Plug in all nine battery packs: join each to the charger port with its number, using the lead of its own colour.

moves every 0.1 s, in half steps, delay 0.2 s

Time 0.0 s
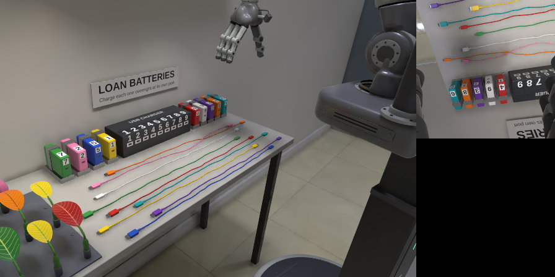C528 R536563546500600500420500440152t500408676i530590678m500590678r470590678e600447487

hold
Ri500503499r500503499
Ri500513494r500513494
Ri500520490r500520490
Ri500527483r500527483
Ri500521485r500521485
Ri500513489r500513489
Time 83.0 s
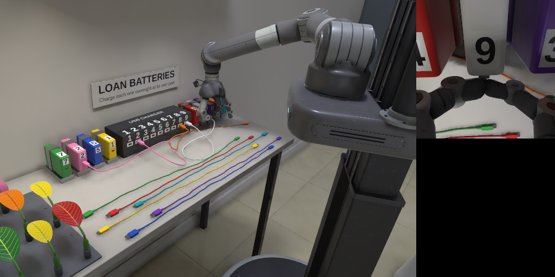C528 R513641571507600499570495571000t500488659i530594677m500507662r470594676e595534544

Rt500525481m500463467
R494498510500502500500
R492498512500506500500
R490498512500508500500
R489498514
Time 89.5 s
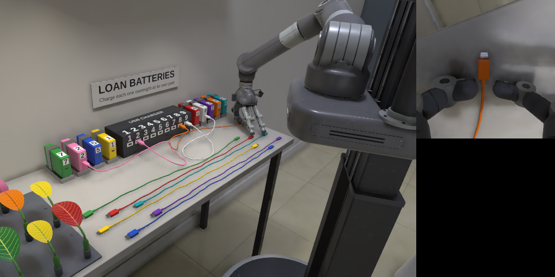C528 R550653585503600494546493412014t500480658i530624657m500517660r470625657e609523541

Rt500503500m500495500
Rt500504500m500495500
Rt500504500m500495500
Rt500504500m500495500
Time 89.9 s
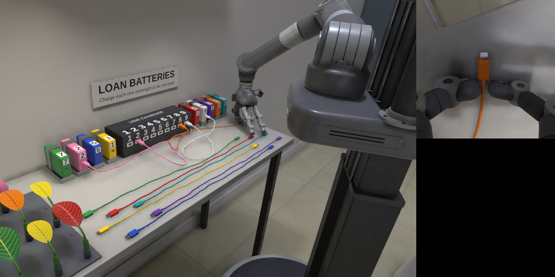C528 R550653585503600494546493412004t500484658i530624657m500511660r470625657e609523540

Rt500504500
R500498500t500504500
R500486500t500502498i500499501m500495497r500499501
R500472500i500497503m500494496r500497502
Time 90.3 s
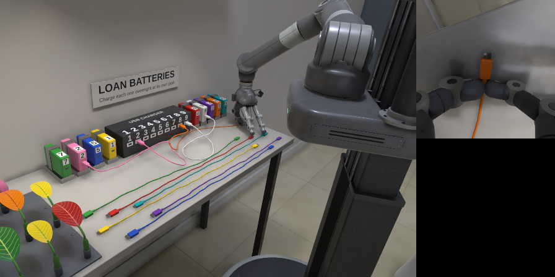C528 R550653585503600494546493412000t500487658i530624657m500508661r470625657e609522540

R500458500t500503497i500495504m500492495r500497503
R500446498t500504498i500497503m500492496r500496503e510466492
R500438498t500505498i500498502m500491496r500495504e514466489
R500436500t500506497i500497502m500491495r500497502e512462488
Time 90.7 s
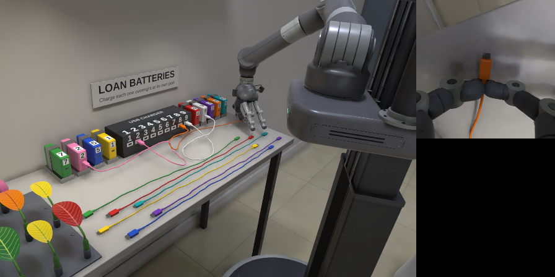C528 R550644585503600494546493412000t500487658i530620661m500507660r470622659e610516539

R498448500i500499501m500490494e504466490
R500464500
R500482500t500507496i500502498m500488493r500505496
hold
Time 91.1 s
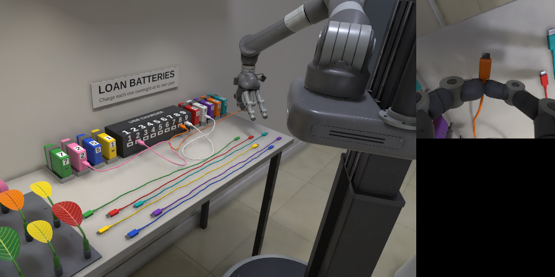C528 R550633585503600494546493412000t500487658i530618663m500507661r470614666e612509537

Rt500508495m500487492r500504497
Rt500509495i500496503m500486491
R498500500500498500500
R498500498500488500500t500510494i500495504m500485490r500501499
